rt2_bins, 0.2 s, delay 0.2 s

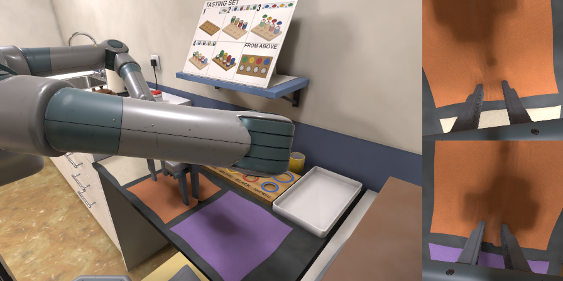R 456 -210 793, 0 0 -100, 100 1 0, 31. L 457 -18 793, 0 0 -100, -100 0 0, 36. Base. Camera 83 -745 1331, 59 67 -45, 73 -68 -4

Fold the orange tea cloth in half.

0 128 128 128 128 128 128 201 128 128 128 128 128 128 191 128 128 128
